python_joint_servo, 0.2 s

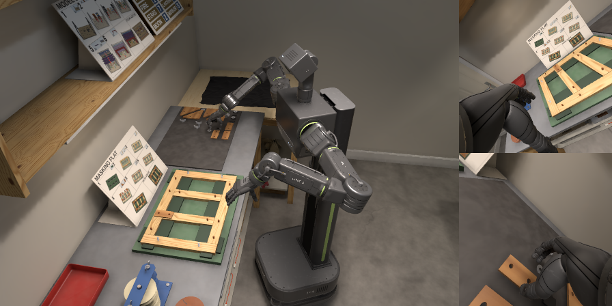R joints 77 106 -110 117 37 -36 67, 353 -512 65, 0 0 -100, 90 -43 0, 48, tips 13 9 105, 20 70 105, 5 70 106, -8 34 55, -18 32 50. L joints 136 92 -120 129 84 -69 23, 421 330 284, 0 0 -100, -96 26 0, 81, tips 13 10 103, 18 -89 104, 3 -90 105, -11 -90 102, -24 -88 86. Torso joints 781. Base. Camera 677 1287 1243, -18 -78 -60, -97 24 -3
right.servo_j([1.342, 1.851, -1.917, 2.044, 0.647, -0.635, 1.178])
right.gripper.move(0.048)
right.move_thumb(0.013, 0.009, 0.105)
right.move_index(0.020, 0.070, 0.105)
right.move_middle(0.005, 0.070, 0.106)
right.move_ring(-0.008, 0.034, 0.055)
right.move_little(-0.018, 0.032, 0.050)
left.servo_j([2.366, 1.614, -2.091, 2.245, 1.471, -1.206, 0.408])
left.gripper.move(0.081)
left.move_thumb(0.013, 0.010, 0.103)
left.move_index(0.018, -0.089, 0.104)
left.move_middle(0.003, -0.090, 0.105)
left.move_ring(-0.011, -0.090, 0.102)
left.move_little(-0.024, -0.088, 0.086)
torso.move(0.781)
base.move(0.000, 0.000, 0.000)

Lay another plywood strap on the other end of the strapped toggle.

right.servo_j([1.340, 1.827, -1.958, 2.020, 0.595, -0.611, 1.235])
right.move_index(0.020, 0.071, 0.105)
right.move_ring(-0.008, 0.034, 0.054)
right.move_little(-0.017, 0.032, 0.051)
left.servo_j([2.366, 1.615, -2.091, 2.246, 1.471, -1.207, 0.408])
